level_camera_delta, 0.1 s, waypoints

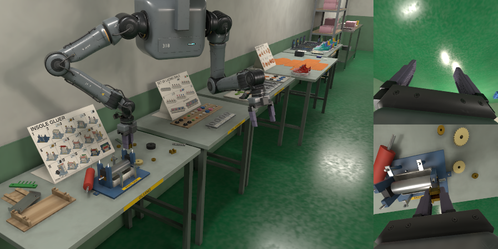R -278 747 1521, 0 100 0, 53 0 85, 23. L 373 581 1460, 23 94 -27, 89 -9 45, 94. Base. Camera 908, 1 38 92, 100 -2 0

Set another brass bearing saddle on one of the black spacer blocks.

R499511501500500500487 L500500500 B500500500
